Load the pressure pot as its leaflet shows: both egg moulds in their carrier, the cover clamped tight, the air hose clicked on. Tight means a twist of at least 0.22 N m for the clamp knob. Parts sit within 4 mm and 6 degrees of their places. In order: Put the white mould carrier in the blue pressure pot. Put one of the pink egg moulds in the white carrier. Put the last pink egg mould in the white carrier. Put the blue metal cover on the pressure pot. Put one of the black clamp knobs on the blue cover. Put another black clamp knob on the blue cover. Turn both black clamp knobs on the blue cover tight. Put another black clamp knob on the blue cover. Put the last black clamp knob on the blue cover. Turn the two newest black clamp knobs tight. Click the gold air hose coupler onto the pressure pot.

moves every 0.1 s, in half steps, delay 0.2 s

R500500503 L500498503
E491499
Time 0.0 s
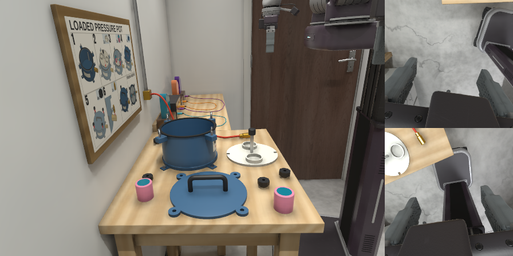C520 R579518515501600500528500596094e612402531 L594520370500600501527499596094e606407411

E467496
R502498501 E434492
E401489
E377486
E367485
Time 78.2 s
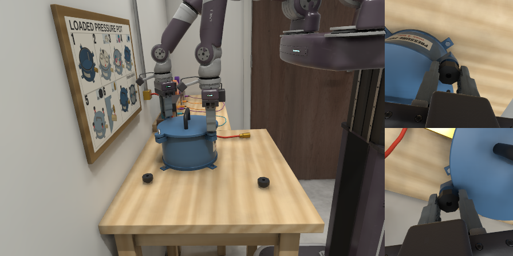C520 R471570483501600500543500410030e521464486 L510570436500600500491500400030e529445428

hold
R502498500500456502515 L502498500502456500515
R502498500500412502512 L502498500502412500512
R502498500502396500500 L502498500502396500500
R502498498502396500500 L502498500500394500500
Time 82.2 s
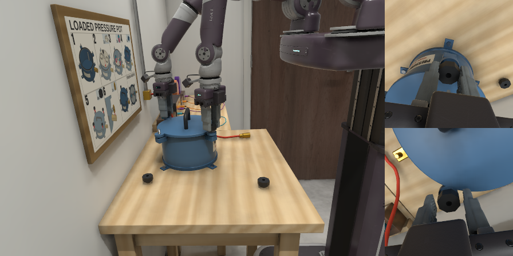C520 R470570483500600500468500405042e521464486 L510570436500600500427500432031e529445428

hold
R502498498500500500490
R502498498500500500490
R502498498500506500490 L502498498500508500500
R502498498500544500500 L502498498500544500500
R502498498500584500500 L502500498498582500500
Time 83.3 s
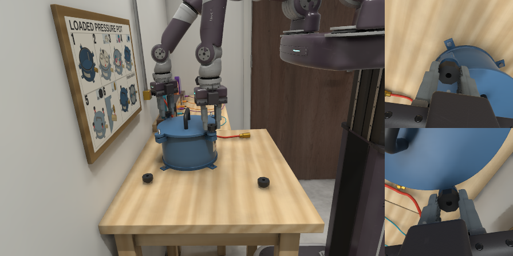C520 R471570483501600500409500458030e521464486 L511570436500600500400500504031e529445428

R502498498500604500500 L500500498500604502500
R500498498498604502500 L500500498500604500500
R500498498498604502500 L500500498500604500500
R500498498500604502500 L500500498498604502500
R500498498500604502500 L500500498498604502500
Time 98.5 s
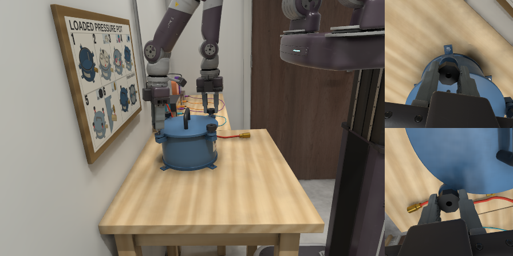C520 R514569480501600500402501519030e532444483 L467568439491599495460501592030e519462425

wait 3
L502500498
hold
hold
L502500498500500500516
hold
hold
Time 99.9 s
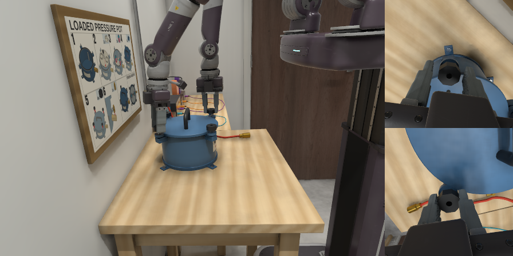C520 R514569480501600500402501519030e532444483 L467569439493600496460501592046e518464423

L502498500504406498500
L504498500502396500500
L502498500500420500500
L500498500500462500500
L500498500500490500500
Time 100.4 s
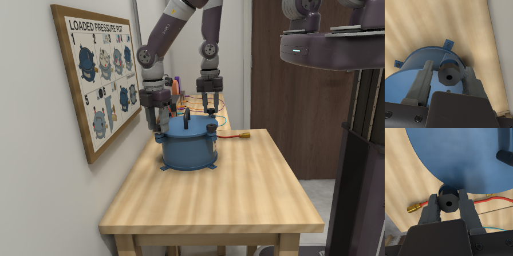C520 R514569480501600500402501519030e532444483 L468569439500600500411500545046e517466422

L502498500
hold
R502502500500524500500 L502498500500500500460
R502502500500568500500 L502498500500500500460
R502502500500598500500 L502500500500500500460
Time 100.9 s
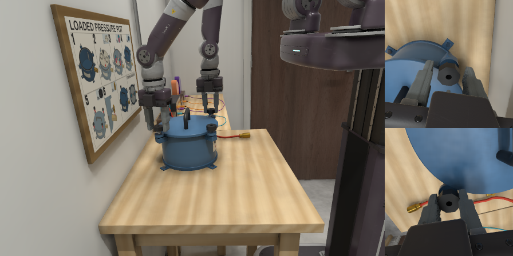C520 R514569480501600500402501521030e532444483 L468569439500600500407500536046e517466422

R502502500500606500500
R500502500500608500500 L504500500500524500500
R500502500500610500500 L504500500500566500500
R500502500500610500500 L504500500500594500500
R500502502500608500500 L504500500498604500500
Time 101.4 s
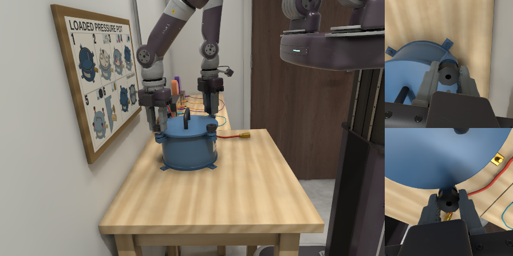C520 R514569480500600500456500590030e532444483 L467569439500600500412500548030e517466422

R500502502500608500500 L504500500498606500500
R500502502500610500500 L504500500498604500500
R500502502500610500500 L506500498498604500500
R500502504500608500500 L506498498498606500500
R500502504500608500500 L506498498498606502500
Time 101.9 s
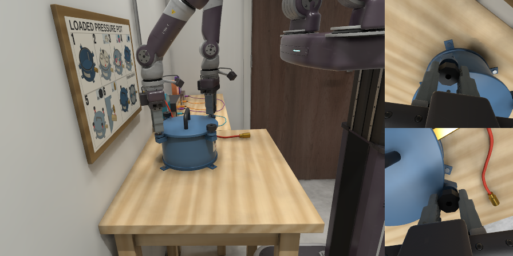C520 R514569480500600500553500585030e532444482 L467569439500600500489500599030e517466422

R500502504500610502500 L506498498498604502500
R500502504500610502500 L506498498498606500500
R500502506500608500500 L504498498498604500500
R502502506500610502500 L504498496498604502500
R502502506500610502500 L504498496496606502500
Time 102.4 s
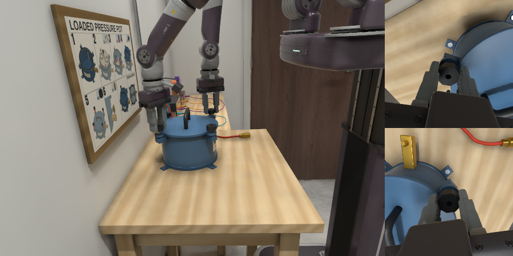C520 R514569480500600500600500501030e532444482 L467569439500600501576499565030e518466422

R502502506500608500500 L504498496496606502500
R502502506500608502500 L504498496496604502500
R504502504500584502500 L502498496496604502500
R504502504500542500500 L502498496498606504500
L502498498498606504500
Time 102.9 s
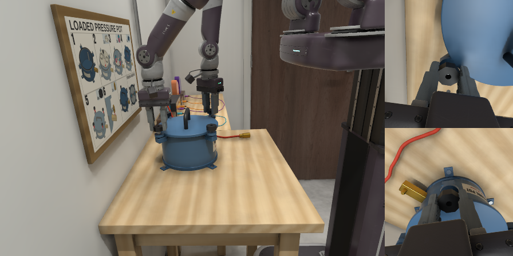C520 R513569480500600500555500417030e532444482 L468569440501600501596499474030e518466422

L500498498498606504500
L500498498498604504500
L500498498498604504500
L500498500500582504500
L500498500500542502500
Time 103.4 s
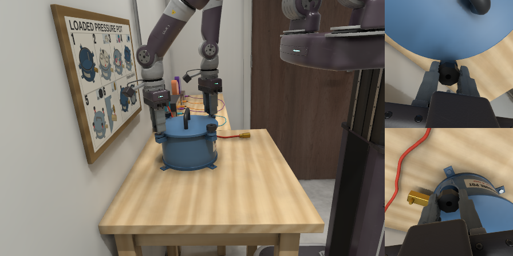C520 R513569480500600500547500411030e532444482 L468569439501600500532500405030e518466423

hold
hold
R504502504500458500514 L500498500500456502515
R504502504500414500512 L500498500500412502512
R504502504500396502500 L502498502500396502500
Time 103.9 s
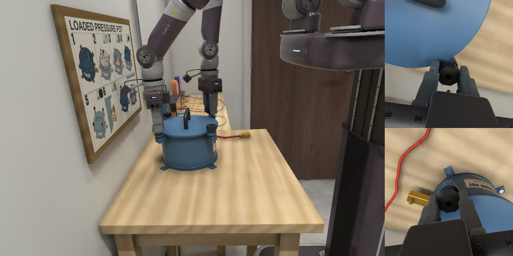C520 R513569480500600500550500413030e532444482 L468569439501600500509500400036e518466422

R502498502500394502500 L502498502500394502500
R502496500500396500500 L502498500500396500500
R502496498502396500500 L502498498502396500500
R502498498500394500500 L502498498502394500500
R502498498500394500500 L502498498500396500500
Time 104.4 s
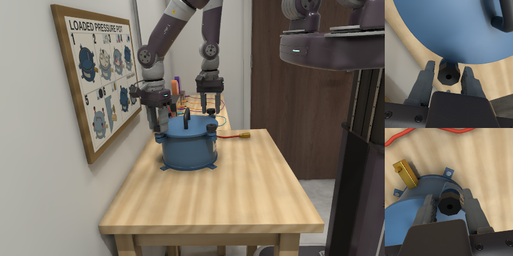C520 R514570481500600500600500491042e532444483 L468569439500600500587500451042e518466423

R502498500500396500500 L502498500500396500500
R502500500500396500500 L504498500500396500500
R502500500500396500500 L504498500502394500500
R502498500500394500500 L502498500502394500500
R502498500500394500500 L502498498502396500500
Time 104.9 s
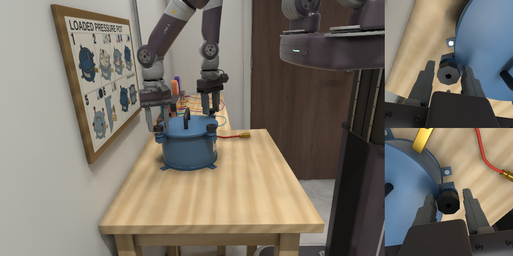C520 R514570481500600500562500578042e532445483 L468569439500600500589500545042e518466423

R502498498500394500500 L502498500500396500500
R502498500500396500500 L504498500500396500500
R502498500500396502500 L504498500502394500500
R502498500500396502500 L502498498502394500500
R502498500502394500500 L502498498502396500500
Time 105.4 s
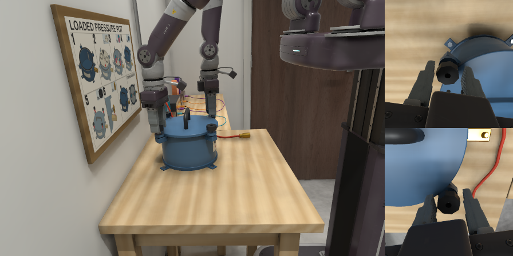C520 R514570481501600499469501595042e533445483 L468569439500600500511500599042e518466423

R502500500502396500500 L502498500500396500500
R504500498500396500500 L502498500500396500500
R504498500500396500500 L502498500502396500500
R502498500500396500500 L502498500502396500500
R502498500500396500500 L502498500500394500500
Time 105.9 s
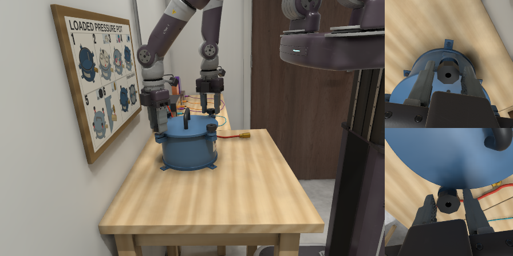C520 R514570480501600500403501526042e533445483 L468569439500600500423501564042e518466423

R502498500500394502500 L502498500500394500500
R502498500500394502500 L504498500500394500500
R502498500502396500500 L504498498502396502500
R502498500502396500500 L502498498502396502500
R502498498500402500500 L502498500500402500500
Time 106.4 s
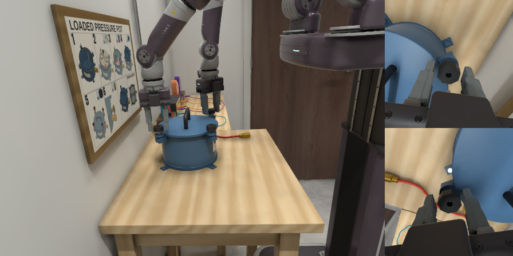C520 R514570481501600500425501434042e533445483 L468569439501600500404501471042e518466422

R502500498500438500500 L502498500500438500500
R502500500
hold
hold
L502498500
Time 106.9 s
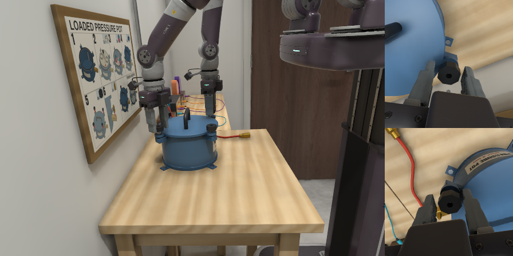C520 R514570481501600501473501404042e533445482 L468569439500600500435500424042e518466422

hold
R504498498
hold
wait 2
R502498500500500500460 L502498500500500500460
R502498500500500500460 L502498500500500500460
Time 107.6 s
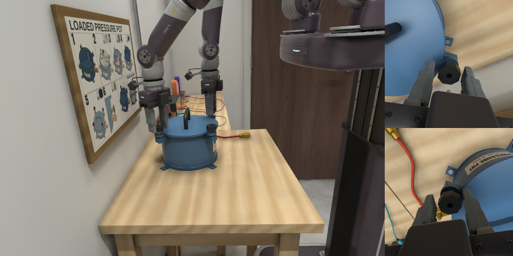C520 R514570480501600501472501404042e533445482 L468569439500600500435500424042e518466422

R504498502500500500469 L504498500500500500469
hold
R504498500500522500500 L504498500500522500500
R504498500500564500500 L504498500500564500500
R504498500500594500500 L504498500500596500500
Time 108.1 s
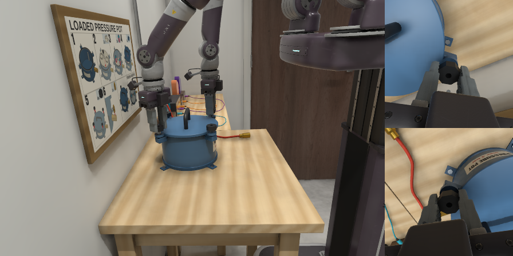C520 R514570480500600501466501406030e533445482 L467569439500600500430500428030e518466422

R504498500500602500500 L504498500498604500500
R504498500498602500500 L504498500498604500500
R504498500498604500500 L502498500498606500500
R502498500500604500500 L502498500498606500500
R502498500500604500500 L502498500498604502500
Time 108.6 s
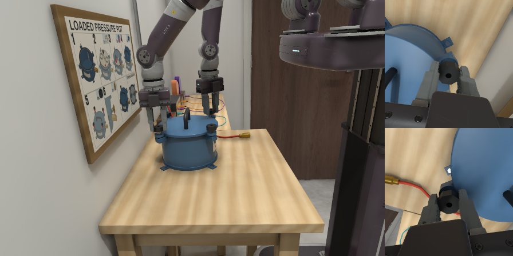C520 R514570480501600500404501471030e533445483 L468569439501600500401501515030e518466422

R502496500500602500500 L502498500498604502500
R502496500500602500500 L502498500498606502500
R502496500500604502500 L502498500498606502500
R502496500500604502500 L502498500498604502500
R502496500500602500500 L502498500498604502500
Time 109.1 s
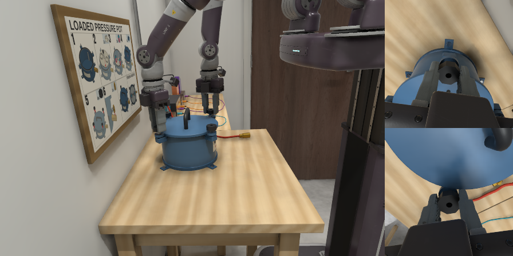C520 R514570480501600500422501563030e533445483 L468569439501600500458500591030e518467422

R502496500500602500500 L502498500500606502500
R502496500500604502500 L502498500500604502500
R502496500500604502500 L502498500500604502500
R502496500500602500500 L502498500500604502500
R502496500500602500500 L502498500500606502500
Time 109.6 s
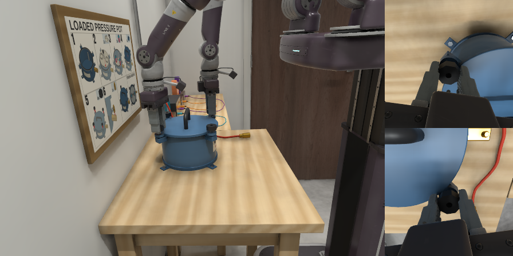C520 R514570480500600500508500600030e533445483 L468569439501600500552500585030e518467422

R502494500500604502500 L502498500500606502500
R502494500500604502500 L502498500500604502500
R500494500500604500500 L502498500500604502500
R500494500500604500500 L502498500500606502500
R500494500500602502500 L502498500500606502500
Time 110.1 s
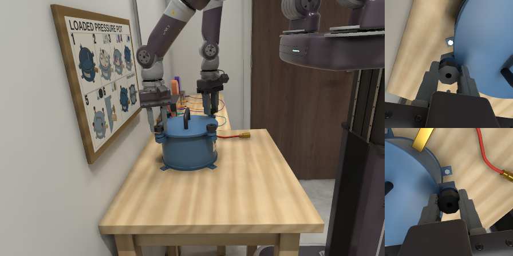C520 R514570480500600500587500550030e533445483 L468570439501600500600499504030e518467422

R500494500500602502500 L502498500500604502500
R500494500500604500500 L502498500500604502500
R500494500500604500500 L502498500500604502500
R502494500500604500500 L502498500500606502500
R502494500500604500500 L502498500500606502500
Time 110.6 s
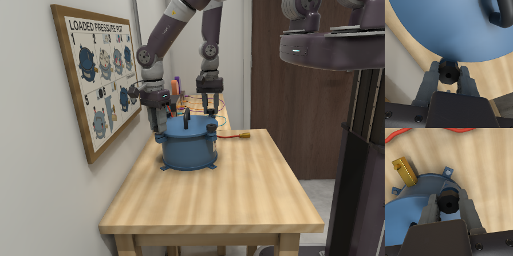C520 R514570480500600500590500457030e533445482 L467570439501600500559499419030e518467422

R502494500500580500500 L504498500500582502500
R502494500500538500500 L504498500500538502500
hold
hold
R502494500500456500515 L504498500502456500515
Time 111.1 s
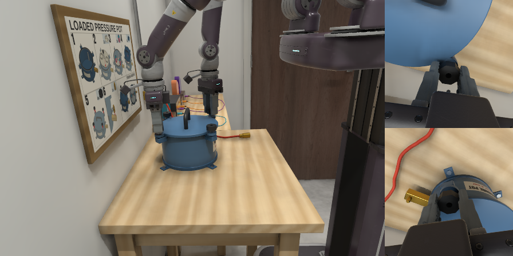C520 R514570480500600500553500415030e533445482 L467570439500600500505500400030e518467422

R502494500500412502512 L502498500502412500512
R502494500500394500500 L502498500500396502500
R504498500502394500500 L502498500500394502500
R502498500500396500500 L502498500502396500500
R502498500500396500500 L502498498502396500500
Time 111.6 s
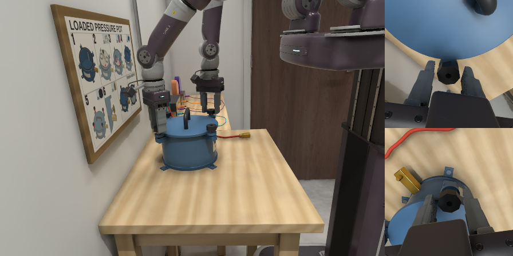C520 R514569480500600500596501471042e533444482 L468570439500600500569500428042e518467422

R502500500500394500500 L502498498500396500500
R504500500500394500500 L504498500500394500500
R504498500500394500500 L504498500502394500500
R502498500502394500500 L502498500502396500500
R502498498502394500500 L502498500500394500500
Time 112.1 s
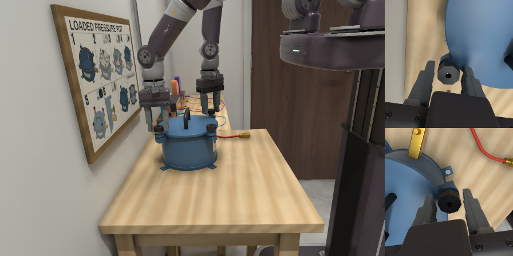C520 R514569480500600499577501564042e533444483 L468570439500600500598500518042e518467422

R502498498500396500500 L502498500500394500500
R502498500500396500500 L502498498502396500500
R502498500500394500500 L502498498502396500500
R502498500500394500500 L504498500502396500500
R502498500502394500500 L504498500502396500500
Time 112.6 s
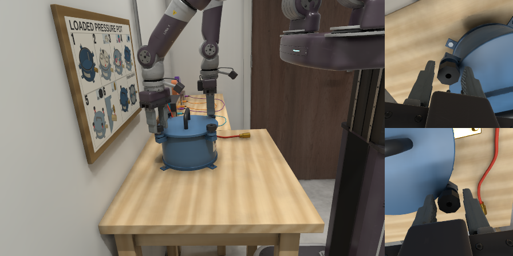C520 R514569480500600499488501599042e533444483 L467570439500600500539500592042e518467422

R502498500502396500500 L502498500500396500500
R502498500500396500500 L502498498500394500500
R502498500500394500500 L502498500502394500500
R502498500500394500500 L502496500502396500500
R502498498500394500500 L502498500502396500500
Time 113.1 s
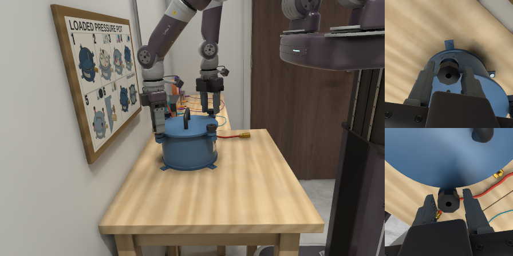C520 R514569480501600500411501545042e533445483 L467570439500600500445500583042e518467422

R504498500500394502500 L502498498502394500500
R504498500500394502500 L502498498500394500500
R502498500500396500500 L502496500500396500500
R500498500502396500500 L502498502500396500500
R502498500500394500500 L502498500500396502500
